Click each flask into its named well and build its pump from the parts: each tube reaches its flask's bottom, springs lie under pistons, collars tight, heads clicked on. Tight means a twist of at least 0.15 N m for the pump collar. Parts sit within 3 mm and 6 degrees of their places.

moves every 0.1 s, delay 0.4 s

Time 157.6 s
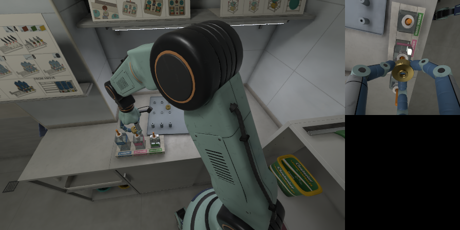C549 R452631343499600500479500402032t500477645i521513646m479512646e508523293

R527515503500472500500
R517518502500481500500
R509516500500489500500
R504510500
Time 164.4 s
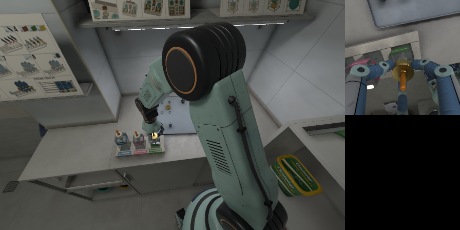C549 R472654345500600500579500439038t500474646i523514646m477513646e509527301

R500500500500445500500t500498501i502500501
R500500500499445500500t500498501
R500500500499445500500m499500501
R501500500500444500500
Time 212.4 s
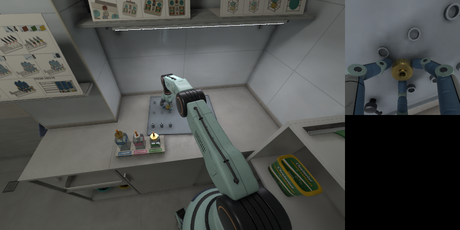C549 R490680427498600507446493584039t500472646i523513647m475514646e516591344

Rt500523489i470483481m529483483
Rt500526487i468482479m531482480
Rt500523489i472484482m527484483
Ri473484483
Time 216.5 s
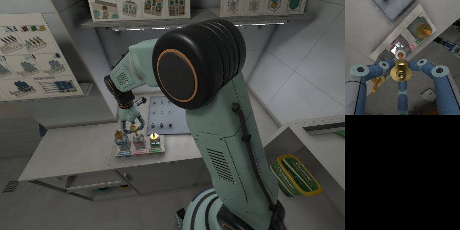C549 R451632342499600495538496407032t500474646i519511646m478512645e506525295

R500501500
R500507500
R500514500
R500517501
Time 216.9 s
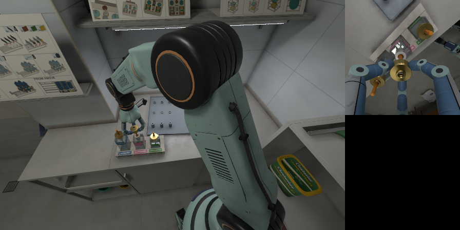C549 R451633343499600495537496407033t500474646i519511646m478512646e506525295

R500517501
R500516500
R500515499
R500509499
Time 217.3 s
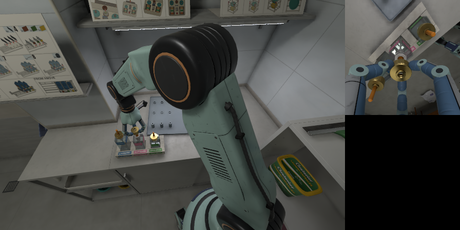C549 R451638343499600495537496407033t500474646i519511646m478512646e504527297

hold
hold
hold
R500501500500504500500
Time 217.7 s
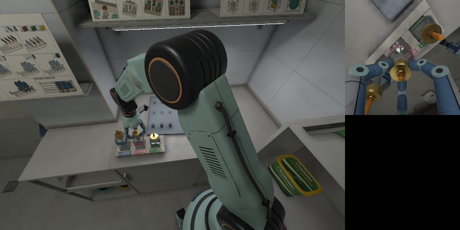C549 R451644343499600495537496407033t500474646i519511646m478512646e502529298

R500502500500512500500t500524488i477483485
R500503499500518499500
R500504499500519499500
R500504499500519499500t500526487i475483484m526480482
R500504500500519499500m525480483
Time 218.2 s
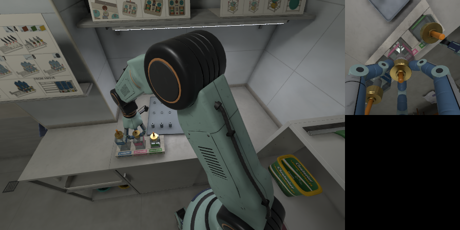C549 R451644342499600496530496405033t500473646i519510646m478512646e502529299

R499503500500519499500m526480482
R499503500500519499500i476483485m525480483
R500504500500519499500t500525488i477484486m524481484
R500504500500519499500
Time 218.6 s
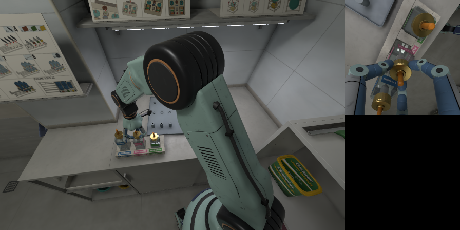C549 R451646342499600496497496400033t500473646i519510646m478512645e502529299

R500503500500514499500t500528486i473482482m528479480
Rt500531483i469480477m531477476
Rt500533481i466478474m534475473
R501503500499500500500
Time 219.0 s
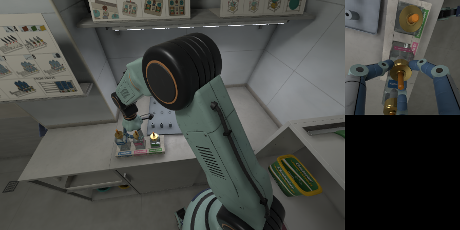C549 R450647342499600496472496404033t500474646i519510646m478512645e501530299

Rt500532482
hold
R500503500500512499500
R500503500500534498500
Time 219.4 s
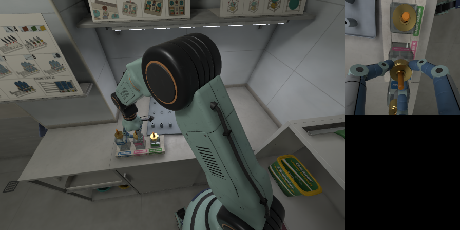C549 R450647342498600496466496406032t500474645i519510646m478512645e501530299

R499504500499549497500
R499504500499554497500
R499504500499554497500
R499504500499554497500
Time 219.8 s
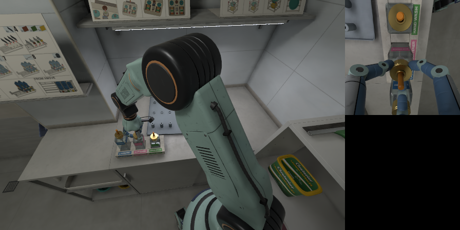C549 R450647342498600496445496417032t500474645i519510646m478512645e501530299

R500504500499554497500
R500504500499554497500
R500504501498554497500
R500504501498554497500i467479475m532475474
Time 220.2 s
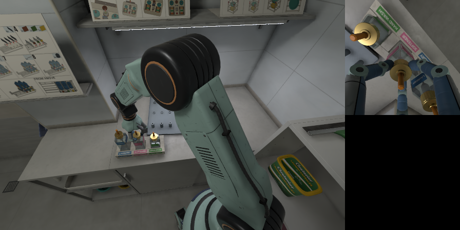C549 R449647342499600497400498493032t500474645i519510646m479512645e500530299

R500504500499554497500
R500504500499554497500
R501503500499554497500
R501503500499554497500
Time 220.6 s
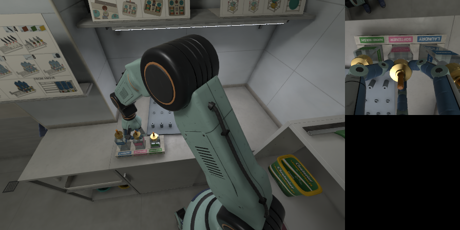C549 R449648343499600496421501561032t500473646i519509646m479512644e500531300

R501504500498554497500
R501504500498554497500
R501503500499554497500
R500503499499554497500t500533481i468480477m532475476
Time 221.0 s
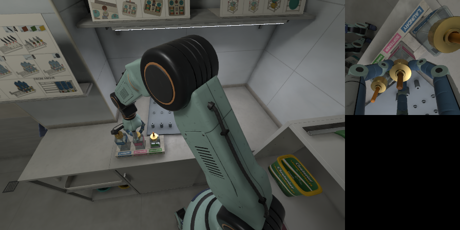C549 R449648343499600497500503600032t500473646i519509645m479511644e500531300

R500503499499555498500
R501503499499555498500
R501503499499554497500
R501504499499554497500m533475474
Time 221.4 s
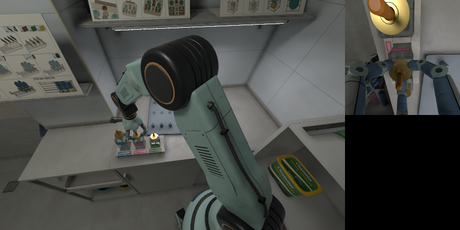C549 R450648344499600496566503575032t500473646i518510645m478511645e500531300

R500504499499554497500
R500503499499555497500
R500503499499542498500
R500504500500520499500
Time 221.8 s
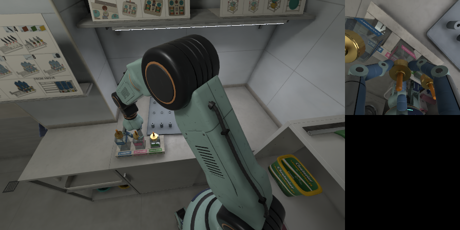C549 R450648343499600496600501493032t500473646i518510645m478511645e500531300

Rt500533481i470479478
hold
hold
R500503500t500518492i484488491m519486490
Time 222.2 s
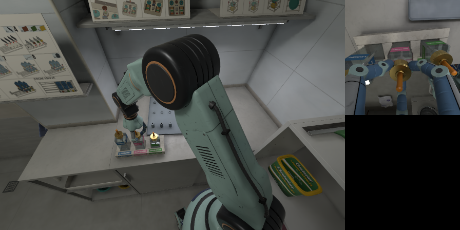C549 R450648343499600496585499447032t500473645i518510645m478511645e501531300

R500502500t500499500i499500500m501500500
Rt500498500i501501500m498501500
R499501500t500497500i502502500m497501500
R499500500500500500500i502501500
R499499499501496500500
R499500499502477501500t500501500
R498500499502456501500t500502500
R498500500502446501500
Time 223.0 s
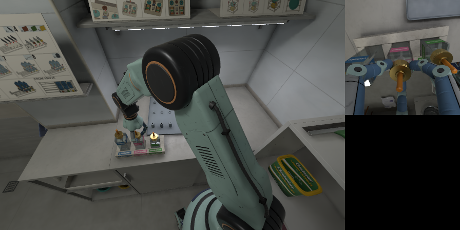C549 R450648343499600496585499447039t500470646i520512646m475513646e501531300

R498500500502445501500
R499500500501445500500
R500500500500445500500
R500500500499445501500
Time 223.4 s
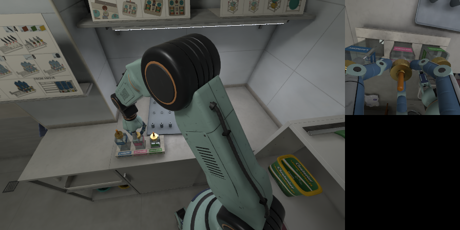C549 R450648343500600499600500499039t500471646i521513646m474513646e500530299

R501500500499446501500
R501500500500445500500
R500500500500445500500
R500500500500445501500
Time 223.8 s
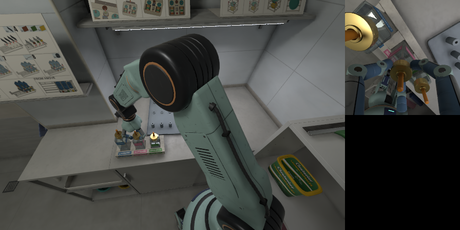C549 R449648343500600500568500573039t500471646i521512646m474513646e500530299

R500500500500445501500
R500500500500445500500
R500500500499445500500
R500500500499445500500
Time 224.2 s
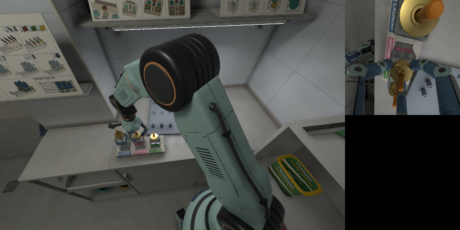C549 R450648343500600500502500600039t500471646i521512646m474513646e500530299

R500500500500445501500
R500501500500445501500
R500500500500445500500
R500500500500445500500
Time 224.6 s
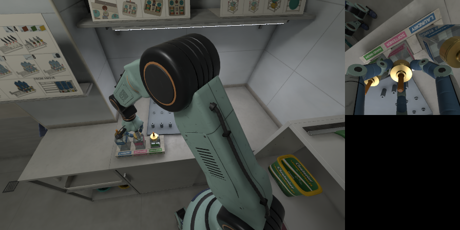C549 R450648343500600500427500568039t500471646i521512646m474513646e500530299

R500500500500445500500
R500500500500445500500
R500500500499445501500
R500500500499445501500
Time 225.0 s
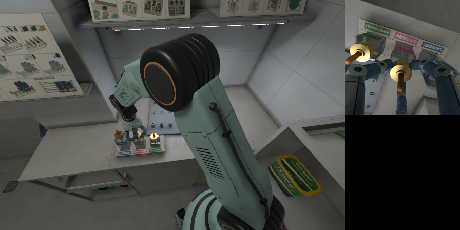C549 R450648343500600500402500481039t500471646i521512646m474513646e500530299

R500500500500446500500
R500500500500446500500
R500500500500446501500
R500500500500445501500
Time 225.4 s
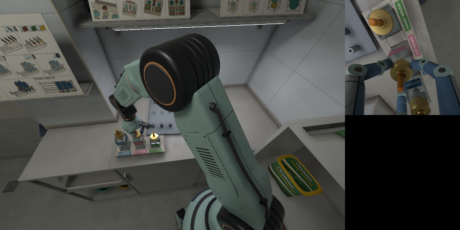C549 R450648343500600499440499420039t500471646i521512646m474513646e500530299

R500500500500449501500t500503501i498499501m504500501
R500500500500468500500
R500500500500489500500t500501501i500500501
Rt500506498i492495496m508496497
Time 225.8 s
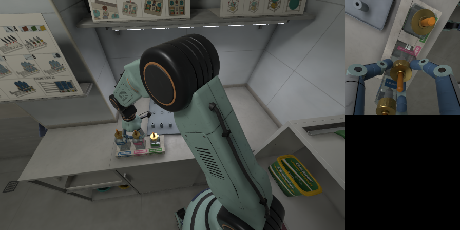C549 R450648343500600500518500402039t500471646i521512646m474513646e500530299

Rt500518491i476486485m523487487
Rt500530484i465479473m535480475
Rt500531482i463478471m537479472
Ri465478472
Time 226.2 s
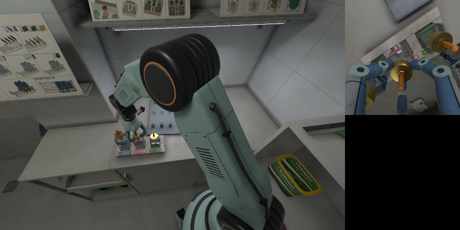C549 R450647343500600500555500416037t500472647i521513647m476513647e500530299

Rm536478473
Ri466478473
R500500500
R500500500500504500500
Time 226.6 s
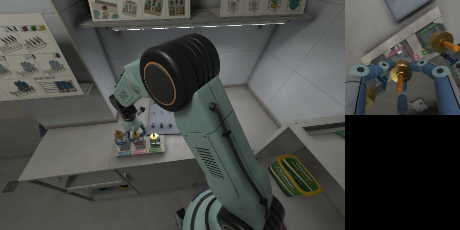C549 R450648343500600500554500416032t500475645i518512645m478513645e500530299

R500501499500525500500
R500502499500547499500
R500502499500557499500
R500503499500558499500
R500503498500558499500
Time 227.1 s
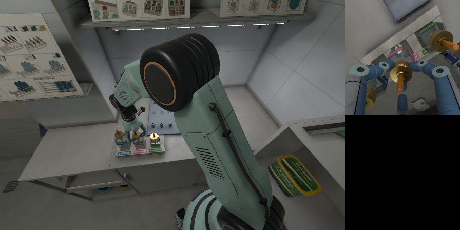C549 R450648343500600500541500409032t500475645i518512645m478513645e500530299

R500503498500559499500m536476472
R499502499500558499500
R499502499500559500500
R498502499500559500500
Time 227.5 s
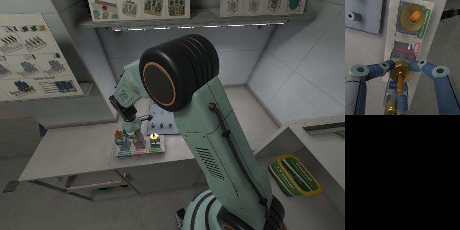C549 R449648342500600500456500410032t500475645i518512645m478513645e500530299

R498502499500559499500
R498502500499559499500
R499502500499559500500
R499502500500558500500
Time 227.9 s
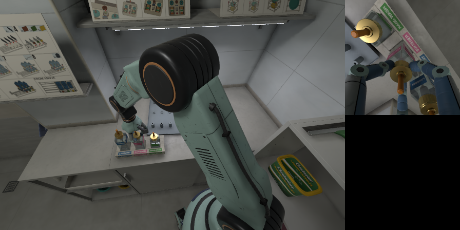C549 R449648342500600500402500478032t500475645i518512645m478513645e500530298

R499502500500559500500
R498502500500559500500
R499502500500559500500i467478473m535476473
R499502501500558500500
